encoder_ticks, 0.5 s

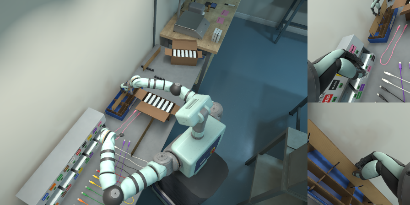R joints 89 20 -59 45 76 -64 43, 712 -6 130, 8 4 -100, 94 34 9, 0, tips 13 34 104, 20 46 106, 6 45 105. L joints 70 108 -54 125 106 -64 52, 446 339 221, 0 -1 -100, -98 17 0, 13, tips 13 -27 105, 20 -53 105, 6 -53 106. Torso joints 238. Base. Camera -109 533 1348, 39 -43 -81, -70 -71 3
3062,2277,1377,2558,2915,1323,2533,0,13,34,104,20,46,106,6,45,105,2847,3274,1434,3475,3256,1321,2644,13,13,-27,105,20,-53,105,6,-53,106,238,0,0,2048

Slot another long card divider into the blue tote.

3067,2290,1350,2565,2944,1349,2514,0,14,41,101,19,42,104,5,42,104,2850,3276,1436,3475,3260,1318,2643,14,13,-26,105,20,-53,105,6,-53,106,237,0,0,2048
